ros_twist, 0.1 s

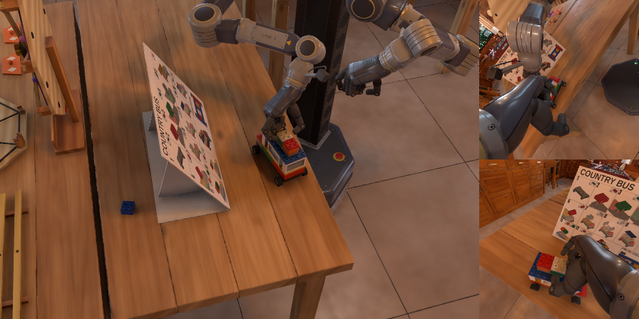R 479 192 128, 24 37 -90, 84 -54 0, 30, tips 15 16 109, 16 76 110, 7 44 65, -10 42 58, -22 41 53. L 300 302 203, 0 0 -100, -38 93 0, 27, tips 16 -18 106, 16 -76 108, 7 -43 74, -10 -40 66, -21 -39 59. Base. Camera 1304 590 1129, -53 -35 -77, -55 84 0

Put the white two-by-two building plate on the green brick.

right_twist: {linear: {x: 0.003, y: -0.002, z: 0.095}, angular: {x: -0.02, y: 0.04, z: 0.04}}
right_gripper: {position: 0.039}
right_thumb: {thumb_x: 0.000, thumb_y: 0.000, thumb_z: 0.000}
right_index: {index_x: 0.000, index_y: 0.000, index_z: 0.000}
right_middle: {middle_x: 0.000, middle_y: 0.003, middle_z: 0.016}
right_ring: {ring_x: 0.000, ring_y: 0.002, ring_z: 0.019}
right_little: {little_x: 0.004, little_y: -0.007, little_z: 0.014}
left_twist: {linear: {x: 0.000, y: 0.000, z: 0.000}, angular: {x: 0.00, y: 0.00, z: 0.00}}
left_gripper: {position: 0.028}
left_thumb: {thumb_x: 0.000, thumb_y: 0.000, thumb_z: 0.000}
left_index: {index_x: 0.000, index_y: 0.000, index_z: 0.000}
left_middle: {middle_x: 0.000, middle_y: 0.000, middle_z: 0.000}
left_ring: {ring_x: 0.000, ring_y: 0.000, ring_z: 0.000}
left_little: {little_x: 0.000, little_y: 0.000, little_z: 0.000}
cmd_vel: {linear: {x: 0.000, y: 0.000}, angular: {z: 0.00}}
